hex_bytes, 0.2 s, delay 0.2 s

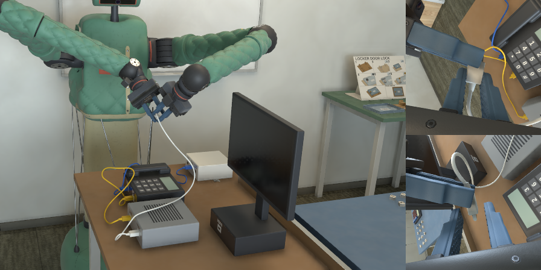R -127 519 1745, 54 62 -57, -78 63 -5, 29. L -124 511 1716, -58 73 34, 59 68 -45, 19. Base. Camera 828, 2 32 95, 100 -5 0

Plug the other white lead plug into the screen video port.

8018046AC800800800BCA800800800800800800FFF800800800
